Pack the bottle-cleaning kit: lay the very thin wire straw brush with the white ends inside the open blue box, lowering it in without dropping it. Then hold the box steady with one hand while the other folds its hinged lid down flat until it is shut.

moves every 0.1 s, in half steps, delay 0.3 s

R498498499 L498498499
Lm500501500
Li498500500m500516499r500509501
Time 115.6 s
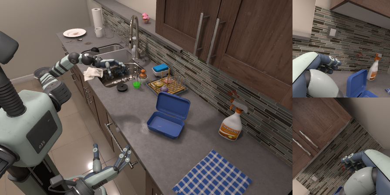C540 R468616331508484598600499492081t513490603i518589604m503590605r489590602e376617259 L453644480562538431422517440080t513510603i518411604m503411605r489410602e341660489

R496500500 Li497500500m500537488r500536496
Li496500500m501547468r502554473
Li497500500m502535463r502543457
Lm501515473r502520462
hold
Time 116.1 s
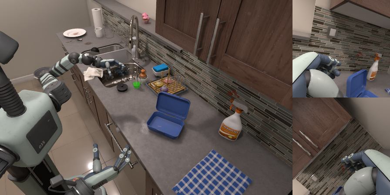C540 R468616331508484598600499492081t513490603i518589604m503590605r489590602e376617259 L453644480562538431422517440073t513510603i515411604m503439599r489435601e342660489

Lm500501495
Lm500500496r500499496
L509506493504498502500t500497501i500503501
L527516483508496508500t500493501i500507501
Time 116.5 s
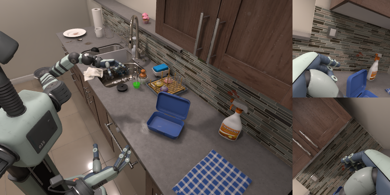C540 R468616331508484598600499492081t513490603i518589604m503590605r489590602e376617259 L453644480562538431422517440061t513511603i513411604m505463566r491467559e342660489

L549528471514492513500t500491499i500510498
L569540460521490517500t500490494i500510493
L578544455524488521500t500489489i500509489
L581546452524488521500t500489488i500509489
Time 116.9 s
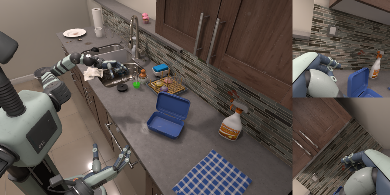C540 R467616331508484598600499492081t513490603i518589604m503590605r489590602e376617259 L458646478562543434423517439053t513506604i513417605m505463562r491466556e344658491

L583546452525488519500t500490491i500509493
L583546452525488519500t500490496i500509497
L583546452524486521500t501490498i501510499
L584548451524486521500t501490500i501511500
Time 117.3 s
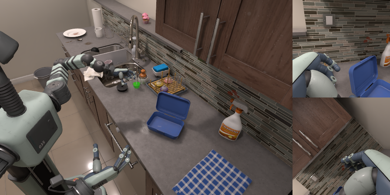C540 R468616331508484598600499492081t513490603i518589604m503590605r489590602e376617259 L475657468558563449425516435032t513491593i513431593m505463562r491466556e362647501

L571540454521488517500t501492500i501505500
L554530464518492514500i501505500
L540524471514494513500t500496500
L537524474511494511500t500501499i501507498m500500499r500500499e579482457
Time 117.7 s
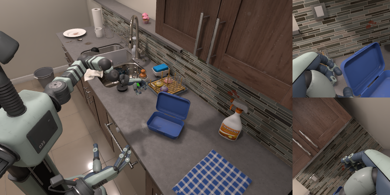C540 R468616332508484598600499491081t513490603i518589604m503590605r489590602e375617259 L493669459551579467429517432014t514480591i514443592m505463562r491466556e399641503

L549530466514492513500t500504500i500501500m501500500e585458443
R498498499 L569536460522490516500t500501500m500500501e600444418
L578546453524488521500t500498499i500502500m500500501e603448396
L583552448524488521500t501490496i501510496m500500498r500500499e599456373
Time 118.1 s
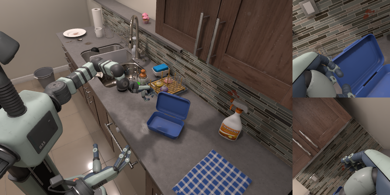C540 R467616332508484598600499491081t513490603i518589604m503590605r489590602e375617259 L504676453544587478431517430008t514476590i515448591m505463562r491466555e422640494

L580550449524488521500t501498500i500499500m500501500r500500501e586468358
L573546455522488520500t500500501m500500501e572480346
L565544458521490517500e555502343
L556538465518492514500e539524351
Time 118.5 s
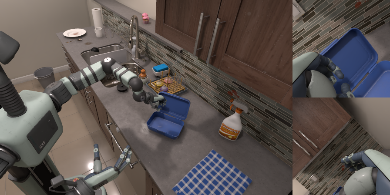C540 R468616331508484598600499492081t513490603i518589604m503590605r489590602e375617259 L521686443532595498434520427002t515472589i516452589m505463561r491466555e443629472

L545532471514494513500e521538368
L533524479510496508500e512548394
L518514488505498504500e506542429
L505506498
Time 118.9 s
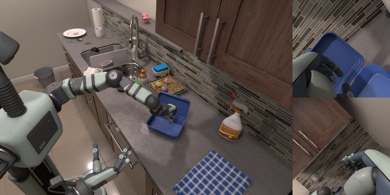C540 R468616331508484598600499492081t513490603i518589604m503590605r489590602e375617259 L535695436519597515437524426006t515474590i515446591m505463563r491466556e455628439

L497500501500500500500
hold
hold
L495524502497498503500
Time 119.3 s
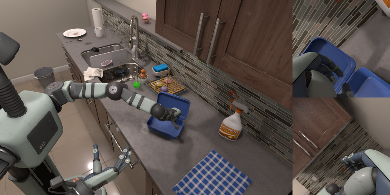C540 R468616331508484598600499492081t513490603i518589604m503590605r489590602e375617259 L540697433516597518437524426007t515474590i515446591m505463563r491466556e457634424

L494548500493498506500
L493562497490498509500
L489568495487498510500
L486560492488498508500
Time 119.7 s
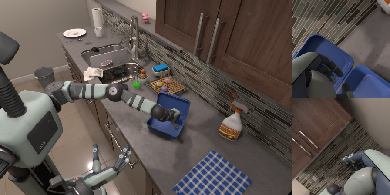C540 R468616331508484598600499492081t513490603i518589604m503590605r489590602e375617259 L539701433514598517438522425007t515474590i515446591m505463563r491466556e457636423

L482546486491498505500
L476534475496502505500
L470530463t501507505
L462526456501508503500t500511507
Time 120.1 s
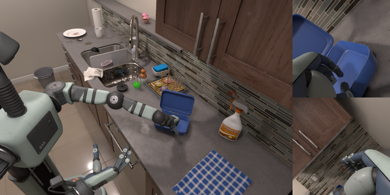C540 R467616331508484598600499492081t513490603i518589604m503590605r489590602e375617259 L538713431508599509438512422003t514471587i515446591m505463563r491466556e457646419

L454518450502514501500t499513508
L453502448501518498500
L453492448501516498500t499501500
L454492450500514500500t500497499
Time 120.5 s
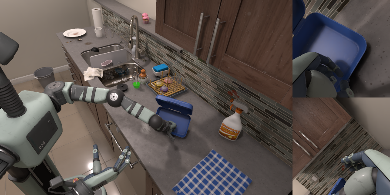C540 R468616331508484598600499492081t513490603i518589604m503590605r489590602e375617259 L531717422506600508434510425005t515473590i515446591m505463563r491466556e457643421

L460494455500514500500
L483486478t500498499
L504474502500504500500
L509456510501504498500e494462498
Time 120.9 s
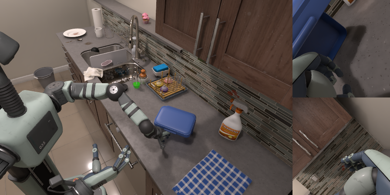C540 R467616331508484598600499492081t513490603i518589604m503590605r489590602e375617259 L522717411508599507426511434008t515476591i515446591m505463563r491466556e457637425

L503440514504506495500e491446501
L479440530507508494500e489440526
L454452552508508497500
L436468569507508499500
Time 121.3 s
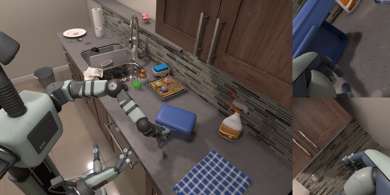C540 R468616331508484598600499492081t513490603i518589604m503590605r489590602e375617259 L522710410510599508424513437007t515474590i515446591m505463563r491466556e457632425

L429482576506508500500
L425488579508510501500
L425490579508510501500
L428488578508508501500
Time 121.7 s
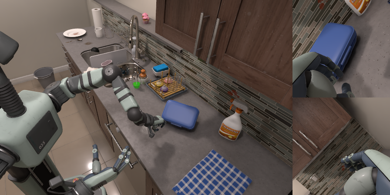C540 R468616331508484598600499492081t513490603i518589604m503590605r489590602e375617259 L512701422513598513420518443007t515474590i515446591m505463563r491466556e453619436

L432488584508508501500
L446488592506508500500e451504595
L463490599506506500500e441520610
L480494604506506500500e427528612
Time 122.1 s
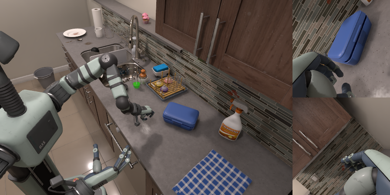C540 R468616331508484598600499492081t513490603i518589604m503590605r489590602e375617259 L496698439513598517416520449007t515474590i515446591m505463563r491466556e447613455

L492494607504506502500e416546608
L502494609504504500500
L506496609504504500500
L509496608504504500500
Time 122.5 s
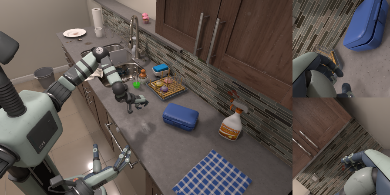C540 R468616331508484598600499492081t513490603i518589604m503590605r489590602e375617259 L489696462514597521413522455007t515474590i515446591m505463563r491466556e433616478

L509496608504504502500
L507500607504504502500e432626521
L506500609504504500500e445588507
L503498607506504500500
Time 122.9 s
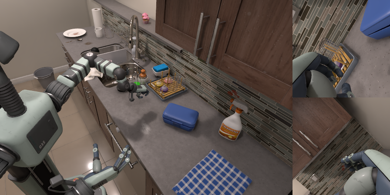C540 R468616331508484598600499492081t513490603i518589604m503590605r489590602e375617259 L492695485514596522412523458007t515474590i515446591m505463563r491466556e411635499

L505494597506504500500
L504496582504504500500
L505496565503504499500
L504496547
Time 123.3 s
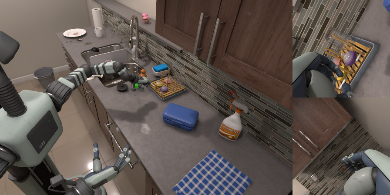C540 R468616332508484598600499492081t513490603i518589604m503590605r489590602e375617259 L494695509514596524411523461007t515474590i515446591m505463563r491466556e398657502

L501496533503502499500
L499496517
hold
hold
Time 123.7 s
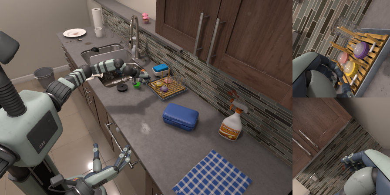C540 R468616332508484598600499492081t513490603i518589604m503590605r489590602e375617259 L495695522515596525410524463007t515474590i515446591m505463563r491466556e397658502

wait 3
L497496497
L495496496
hold
hold
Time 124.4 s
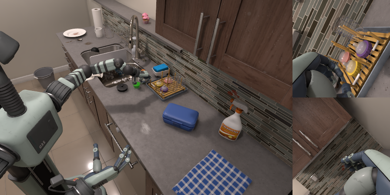C540 R468616332508484598600499492081t513490603i518589604m503590605r489590602e375617259 L495694524515595526410524464007t515474590i515446591m505463563r491466556e396658502

hold
Lt508513510i503507502m500503504r500502505
Lt508512510i503501503m500498508r500498509
Lt508518508i502496504m499496509r499498509
Lt508522503i500491504m499495509r499497509
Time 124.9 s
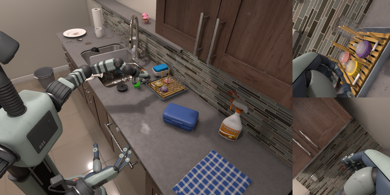C540 R468616332508484598600499492081t513490603i518589604m503590605r489590602e375617259 L495694524515595526410524464007t515474590i515446591m505463563r491466556e396658502

Lt508522501i499492504m499494509r499495509
Lt508521498i499494503m500493509r500495509
Lt509517496i500496503m500492509r500494509
Lt510513495i500496503m500491508r500493508
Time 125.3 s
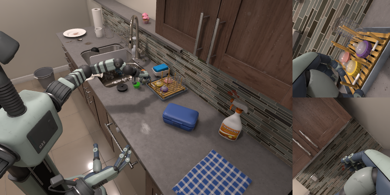C540 R468616332508484598600499492081t513490603i518589604m503590605r489590602e375617259 L495694524515595526410524464029t524494601i518444596m504461573r491465566e396658502

Lt512509494i500496503m500490508r500492508
Lt514506492i500496502m500489507r500491507
Lt516505491i500495502m500489506r500490507
Lt515503491i500495502m500488505r500489506
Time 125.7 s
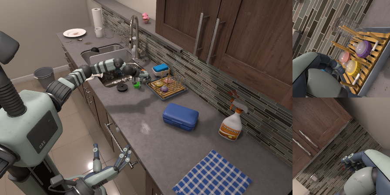C540 R468616332508484598600499492081t513490603i518589604m503590605r489590602e375617259 L495694524515595526410524464061t536518598i517437600m504452584r490458578e396658502

L500496496t514501492i500495502m499489504r500489505
L510492482496496498500t515500489i500495501m499491504r500492504
L524486464493494497500t515500488i500495501m500494503r500494504
L540480447487492495500t514501487i500495501m500495503r500496504
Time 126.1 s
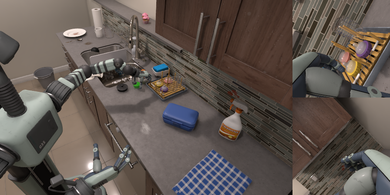C540 R468616332508484598600499492081t513490603i518589604m503590605r489590602e375617259 L495694524515595526410524464073t555520590i517431603m504438593r490446587e396658502

L549478434483490493500t513498488i500495501m500496503r500496503
L555478426484488491500t512498486i500495500m500496503r500496503
L559482423482488490500t511498485i500494500m500496503r500496503
L560484425482488492500t510498485i500494500m500496503r500496503
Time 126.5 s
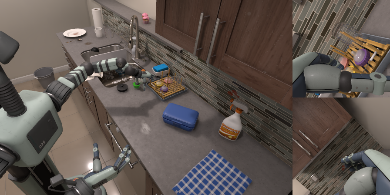C540 R468616332508484598600499492081t513490603i518589604m503590605r489590602e375617259 L501692517517596521412524458078t574517579i517424605m504428597r490436593e402651502

L561486428482488492500t508496488i500495499m500496502r499496503
L564490425482488490500t507496489i501494499m500495502r499496502
L565496428482488490500t507495486i501493498m500495502r500495502
L568502431482488492500t506495485m500495502r500495502e573492435
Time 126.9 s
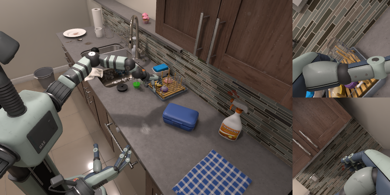C540 R468616331508484598600499492081t513490603i518589604m503590605r489590602e375617259 L514689501521597511418523448080t589512562i517416605m504423601r491431597e417631495

L569506434483488493500t506495484i500497499m500495501r500495502e572508433
L570514436484490491500t505494485m500495501r500495502e570514427
L571518441486490492500t503495487r500495501e566524421
L566520445487490495500t501500490r500495501e559532416
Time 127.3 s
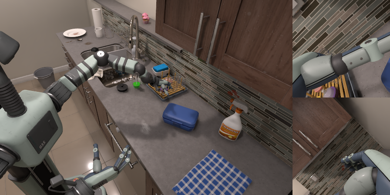C540 R468616331508484598600499492081t513490603i518589604m503590605r489590602e375617259 L529688485526597500425520437079t598505546i518409603m503416604r490425600e433624482

L562522450487492495500t500502493r500495501
L555518458490492493500t500501497r500495501
L542514468492494494500
L529508478493496495500
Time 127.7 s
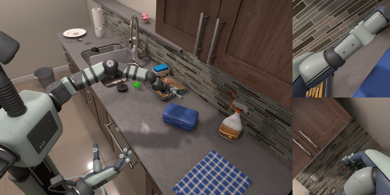C540 R468616331508484598600499492081t513490603i518589604m503590605r489590602e375617259 L546692471531595491431516430074t603496531i518407603m503411605r490418602e447629465

L517504485
L506502492499498497500
hold
hold
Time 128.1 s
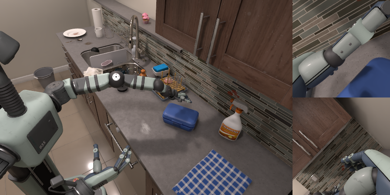C540 R468616331508484598600499492081t513490603i518589604m503590605r489590602e375617259 L557696463535593486435514426075t603497528i518407603m503411605r490413603e455638450

L495496502500500500500
hold
hold
hold
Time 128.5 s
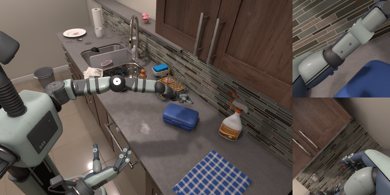C540 R468616331508484598600499492081t513490603i518589604m503590605r489590602e375617259 L558697462536592486435514425075t603497528i518407603m503411605r490413603e456640446

hold
L493498501
L491498501
hold
hold
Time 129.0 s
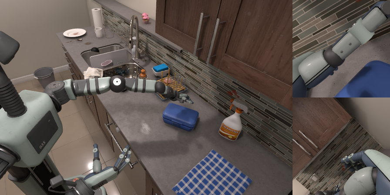C540 R468616331508484598600499492081t513490603i518589604m503590605r489590602e375617259 L558696462536592486435514425075t603497528i518407603m503411605r490413603e456640446

hold
L493518501
L491536501
L491546501500502500500
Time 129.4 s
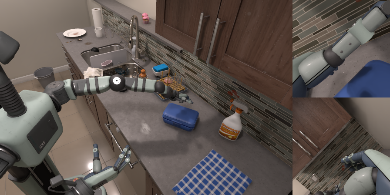C540 R468616331508484598600499492081t513490603i518589604m503590605r489590602e375617259 L558696462536592486435514425075t603497528i518407603m503411605r490413603e456640447

L491546501
L490538498
L489526491
L486514487
